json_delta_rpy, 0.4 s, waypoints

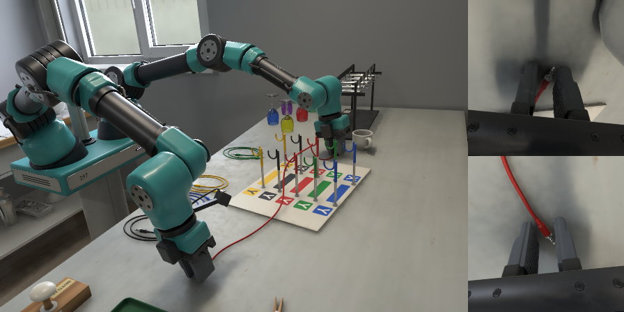R 804 -419 20, 18 16 -97, 97 -20 14, 22. L 882 226 18, 22 -3 -98, 97 -11 22, 22. Camera 1168 -843 463, -49 79 -38, 86 50 -9

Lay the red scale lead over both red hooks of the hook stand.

{"right": {"position": {"x": -5.7, "y": 1.1, "z": 33.2}, "rotation": {"roll": 0.3, "pitch": 0.1, "yaw": -0.3}}, "left": {"position": {"x": -7.0, "y": 0.6, "z": 31.8}}}
